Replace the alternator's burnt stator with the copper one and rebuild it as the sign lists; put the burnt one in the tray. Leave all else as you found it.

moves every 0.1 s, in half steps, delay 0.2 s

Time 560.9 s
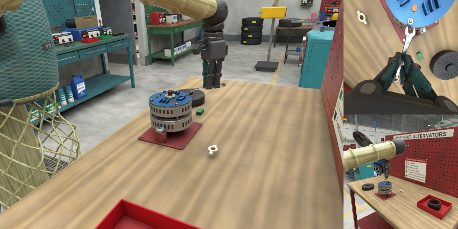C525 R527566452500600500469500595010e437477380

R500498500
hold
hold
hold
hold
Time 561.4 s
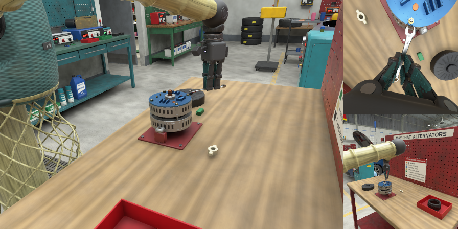C525 R528567452500600500469500595010e437478380

hold
R491504497
R484508493
R481506490
R481502490
R490500493
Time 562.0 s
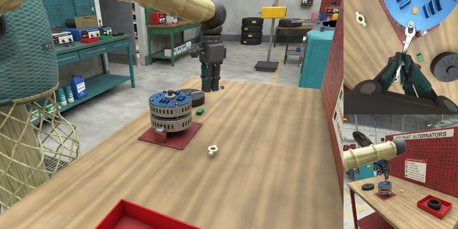C525 R526568451500600500469500595010e436478378

R497500497
R501502501
hold
R500500500
hold
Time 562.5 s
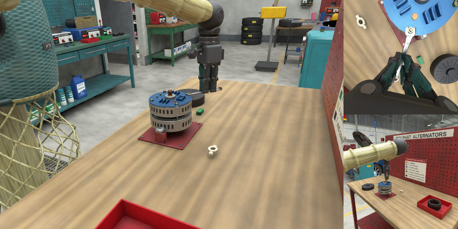C525 R524568450500600500469500595010e435478377

R500498497500502500500
R503498491500512500500
R505500483500526500500e497502494
R505500477500536500500e494500492
R505500472497542500500e493500490
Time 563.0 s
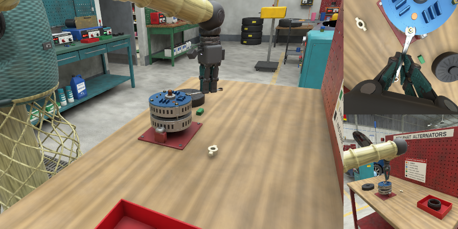C525 R524568448500600501479499598010e434478376

R502500466497550500500
R499500463497556500500
R495500459499562499500
R491500458499564499500e481488479
R485500458497568500500e478490476
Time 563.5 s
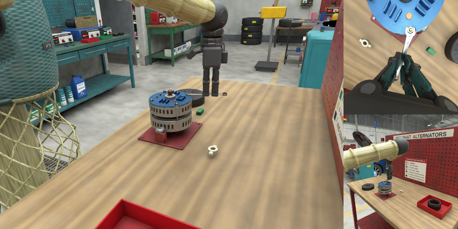C525 R525568439500600501525499597010e431476372

R481498459497570500500e478490476
R477498464499570501500e476484476
R474498467499568501500e476482479
R471498472499564501500e476482479
R470498476499562501500e477484481
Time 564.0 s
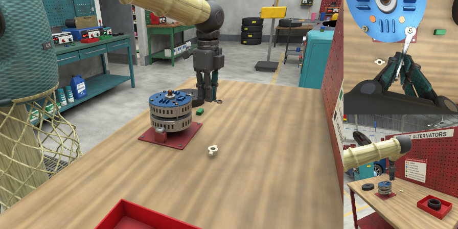C525 R519568429500600501575499567010e424473365

R470498479499560501500
R471498484499554501500
R474498489499548501500
R479500490499542501500
R486500495500530503500
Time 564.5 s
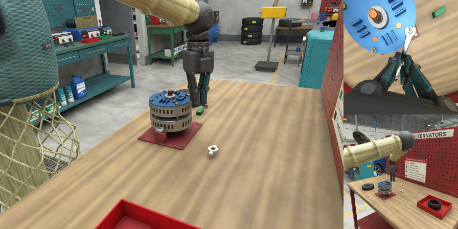C525 R512568425501600500595499531011e420470361

hold
hold
hold
R504498499500500500500e501506499
R510498498499492499500e504508501
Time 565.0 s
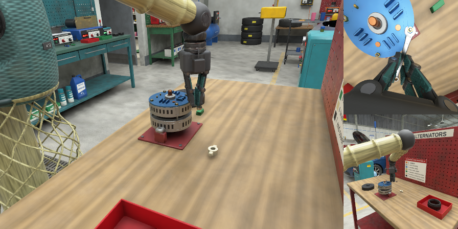C525 R510568425500600501598500519011e418468360

R515498490
R517498483500496500500
R518496487500490500500
R521496498500478500500
R530496515500456500500
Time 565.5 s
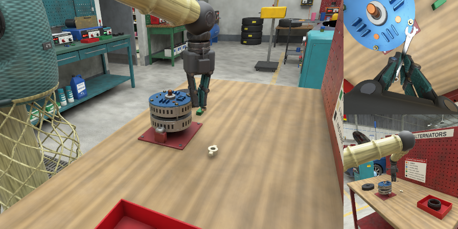C525 R514568421500600500597500526010e419470360

R540494528500438500500e529516525
R545494540500426500500e537522533
R543496547500422500500e539520537
R536496555500422497500e537516539
R526498553500428497500e532514533
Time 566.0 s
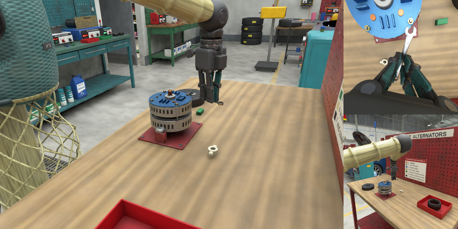C525 R524567429499600500567500574010e427474368

R516498544500444500500e522508526
R509498528500462500500e514508517
R503498517500480500500
hold
hold
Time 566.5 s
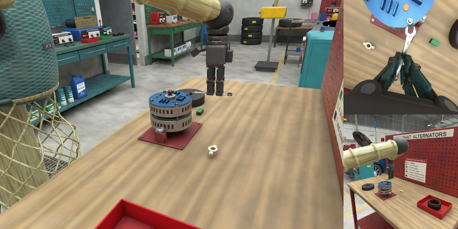C525 R529566439500600500528500596010e433476374

hold
R500500500
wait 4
R492504503500496500500
R486508503500494500500
R480506503500496500500
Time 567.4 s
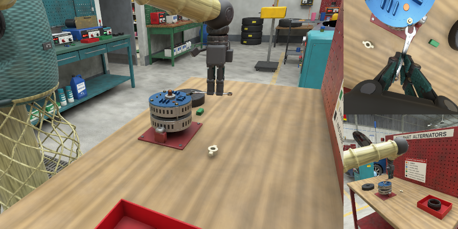C525 R528567439500600500527500596010e433476374

R480502500500498500500
R484500502
R494500500
hold
hold
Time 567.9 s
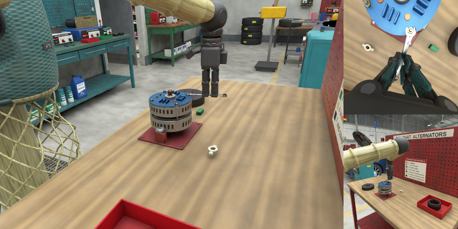C525 R524568439500600500525500597010e431476372

hold
R497498492500514500500
R495498482500530500500
R491498475500542500500e486496483
R487500468500554500500e483498478
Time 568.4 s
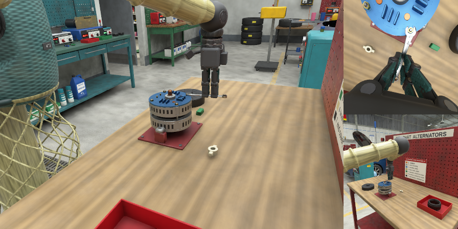C525 R524568437500600501534500594010e430475371

R480500464500564500500e478488476
R475500462497568500500e477484478
R470500465497572503500e474482478
R467500468497572503500e474484478
R464500474497568503500
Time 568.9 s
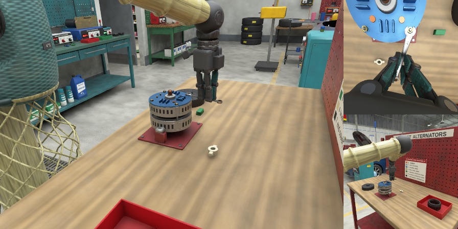C525 R520568430501600501570499571011e426474366

R466500478499564501500
R469500484499556501500
R473500488499548504500
R483500492499532504500e494498494
hold
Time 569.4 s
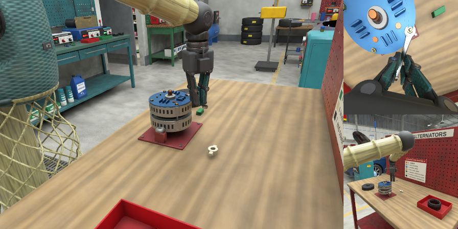C525 R512568425501600501596499527011e419469360

hold
hold
R501500499499502501500
R508500500499492501500
R515498490499492501500
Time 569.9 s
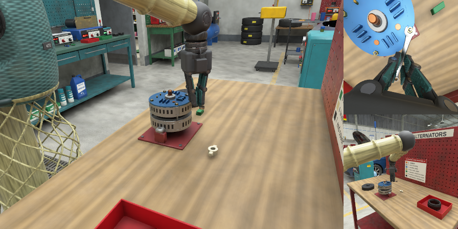C525 R511568425500600500597499526011e419469360

R518498481500494500500
R520498486501490499500
R521496501500478500500
R531494519500458500500e524514521
R539494532500438500500e530518526
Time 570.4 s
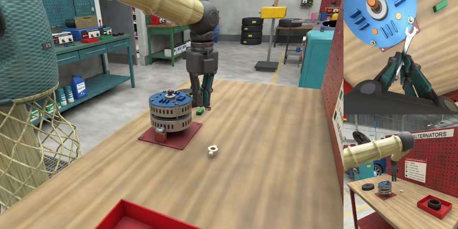C525 R516568422500600500593500537010e421470362

R540496542500426500500e536518535
R539496549499420499500e537516539
R532498556499422499500e536518538
R524496556500428500500
R514498544500444500500
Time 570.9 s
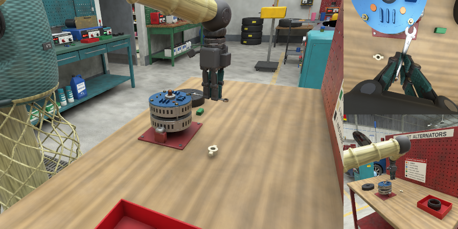C525 R526567432500600500556500583010e428474369

R506498531501462499500
R500498514501482499500
hold
hold
hold
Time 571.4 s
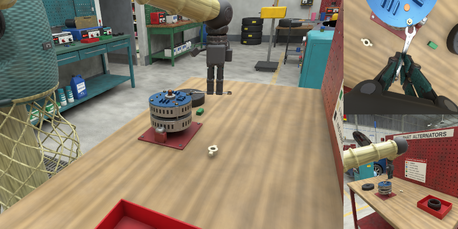C525 R528566440500600500522500598010e433476375

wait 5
R494504503500494500500
R486508503500490500500
R480506500
R479502499
R487500499
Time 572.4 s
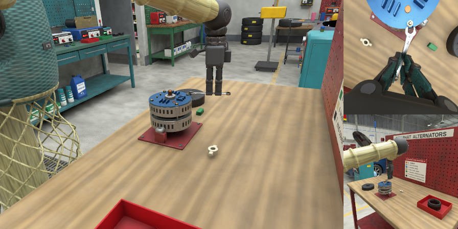C525 R527568441500600500518500598010e433476374

R499500499
R500500500500498503500e501508499
R500500500
hold
hold
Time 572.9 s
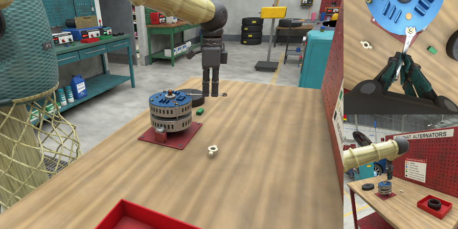C525 R525568440499600500517500598010e432477373

R500498497499504499500
R498500493499510499500
R497500489500514500500
R497498489500516500500
R497498489497516500500
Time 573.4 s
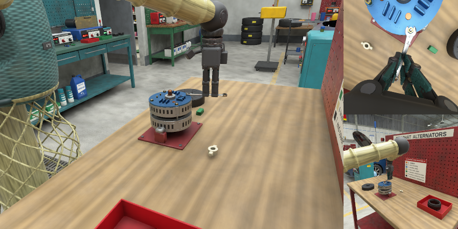C525 R524568439500600500523500597010e431476372

R497498486497520500500
R495498482499526501500
R494498480499530501500e493502490
R494498480499528501500e493502490
R494498483499526501500
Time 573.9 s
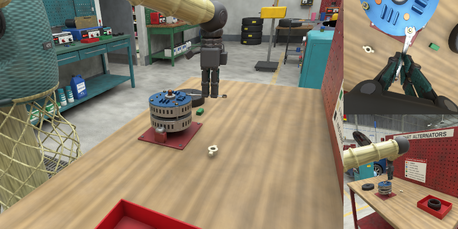C525 R524568438500600501533499594011e430476370

R494498483499524501500
R494498483499522501500
R493498485497522503500
R493498485496524501500
R493498485497524503500
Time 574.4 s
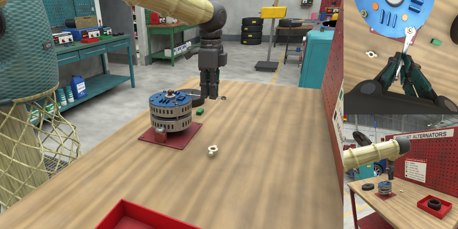C525 R523568435500600502545498589011e428475369

R493498485497524503500
R491500483497524503500
R491500483499524501500
R491500483499524501500
R491500483497524503500
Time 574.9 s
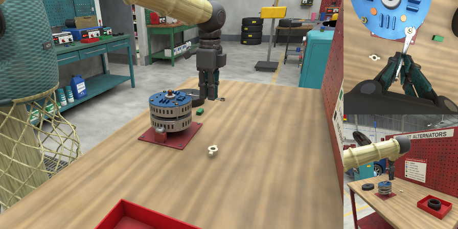C525 R522568434500600501554499584011e427474368

R490500485497524503500
R491498486497524503500
R490498485499524501500
R490498485499524501500e493498493
R490500485497524503500e494500494
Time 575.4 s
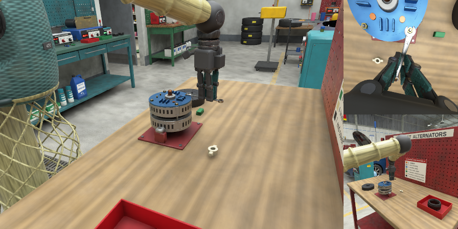C525 R521568432500600501563499578011e426473367

R488500486497524503500e496498496
R488500486497524503500
R488500486499524504500
R488500486499524504500
R488500486499526504500
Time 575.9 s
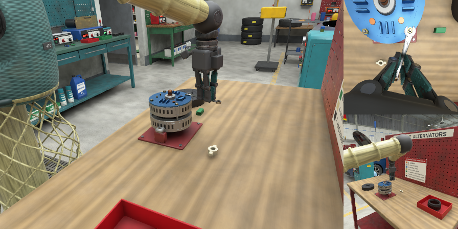C525 R520568430501600501572499570011e424473365

R488500486500526503500
R486500486497528503500
R499498499500500500500
hold
hold
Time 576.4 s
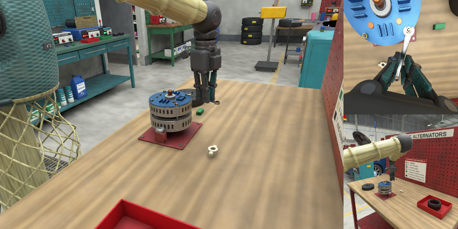C525 R519568430502600501577498563013e424472364

hold
R497498497
hold
R497498500
R500500500497504503500
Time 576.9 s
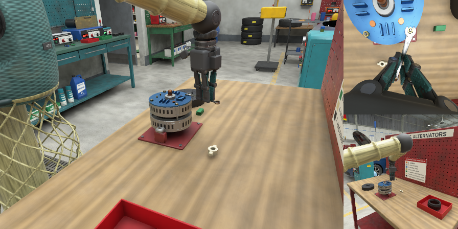C525 R519568430502600502574497568010e424472365

R503500503496498504500
R513500498496496504500
R524498490
R524490490500498500500
R517478494e500502500
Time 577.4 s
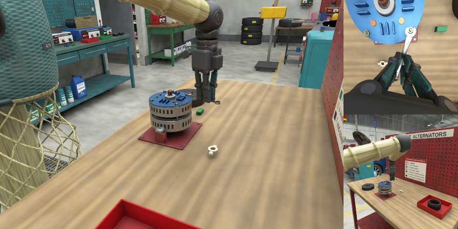C525 R521568429499600499572501569010e426472368

R506474494501492499500
R498482490500480500500
R493490487500472500500
R493496487500468500500
R491498492500466500500
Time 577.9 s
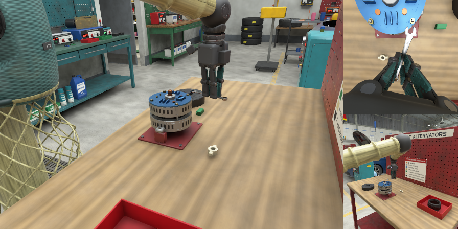C525 R524564427500600500567501574010e426472367

R493498496500464500500e496510490
R494498497500464500500e496510490
R493500496500464500500
R487502493500464500500
R483502492500466500500
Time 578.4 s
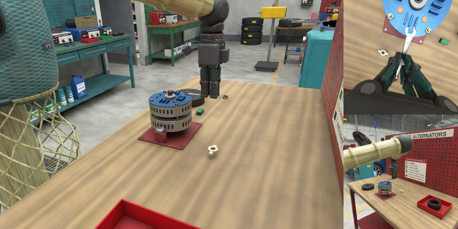C525 R522563424500600500537500593010e423474363

R484508493500474500500
R490518496499484501500e497516492
R496518499499492501500e499512496
Re501508499
hold
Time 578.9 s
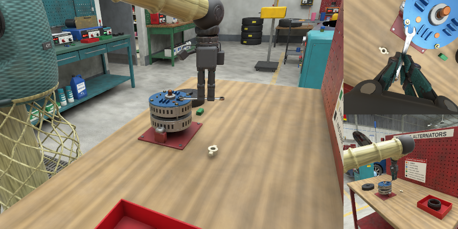C525 R518565423500600499514501599010e421475361

hold
hold
hold
hold
hold
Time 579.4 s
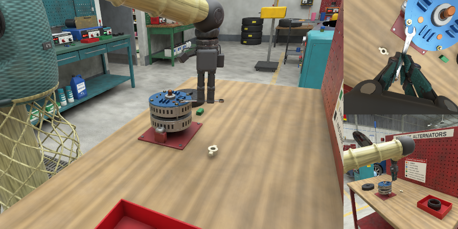C525 R518567422500600499513501599010e421476361

hold
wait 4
R493504499501496499500
R487508496501492499500
R483506495
R480502498
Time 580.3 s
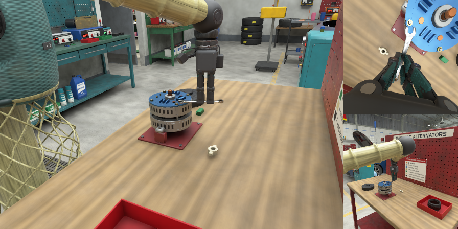C525 R518567422500600500511500599010e421476360

R484500496
R493500496500498503500
hold
hold
hold
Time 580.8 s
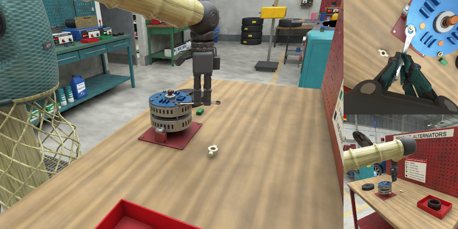C525 R515568422500600501510499599010e419477358

R500500497
R499500496500500500500
R498500487499512499500
R497500480499524499500
R495500473497534500500
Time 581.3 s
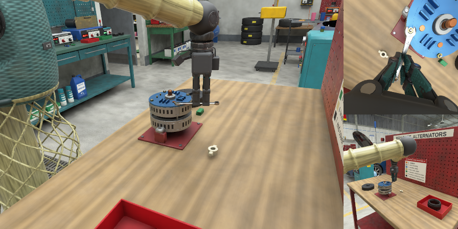C525 R515568421500600501515499599010e418476357

R492500470499540501500e484496488
R490500468499546501500e483496486
R485500466497552500500e480496483
R481500465497556500500e477494481
R475500465499560501500e474490481
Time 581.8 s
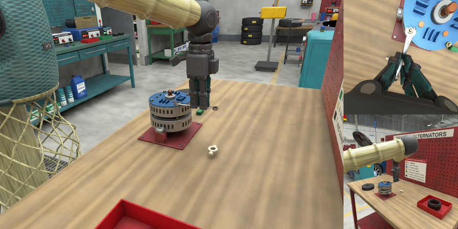C525 R513568415500600501547499588010e415475355

R470500465499566501500e468488478
R464500468499570501500e468490478
R460500472497570503500e468492478
R457500478497572503500
R454500484500576503500
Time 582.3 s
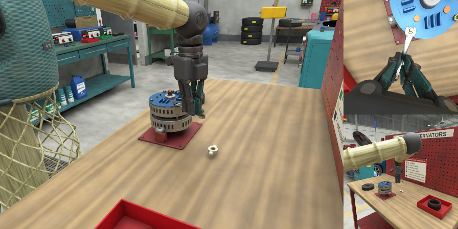C525 R505568407501600501587498549010e407473349

R452500490500576503500e470490482
R450500497500576503500e471492484
R451500502500578503500e473492485
R452500509500578503500
R455500515501574504500
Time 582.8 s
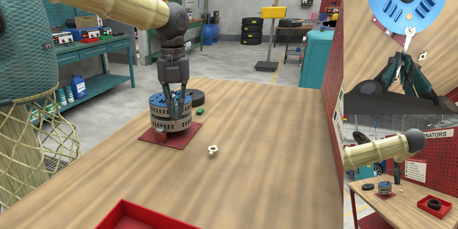C525 R492568405502600500598498479010e397470342

R461500521501572504500e487488496
R464500523503570503500e493494499
R468500527501566501500e496490501
R472500529501564501500e499486504
R476500530503560503500e503490506
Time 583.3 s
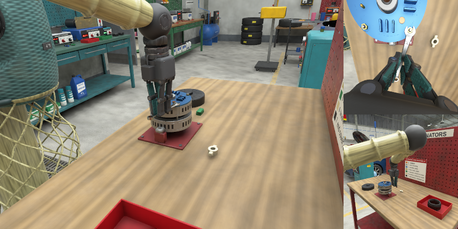C525 R483568409501600499571498429011e394467342

R482500530503556503500e506492506
R486500529501552501500
R489500526503546500500
R495500517503530500500
hold
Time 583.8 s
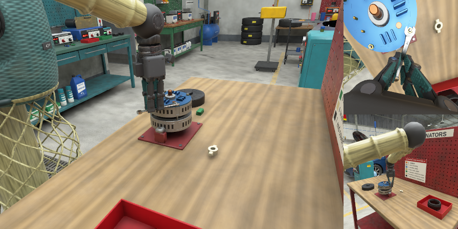C525 R478568415501600499538499408011e395464343

R500500508
R500500506501514501500
hold
hold
R500500508501516501500
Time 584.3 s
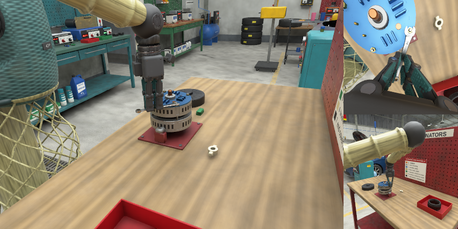C525 R478568416500600499535499406011e395464343

R499500513500522500500
R497500517500528500500
R499500518501530501500
R499500516501526501500
R500500514501522501500
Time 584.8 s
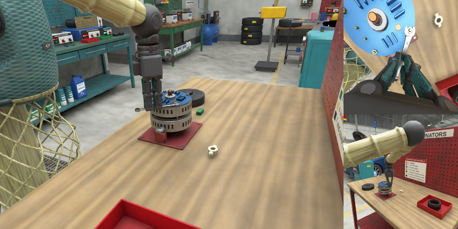C525 R478568418500600499526499403011e396462345

R500500511501520501500
Re503506500
hold
hold
hold
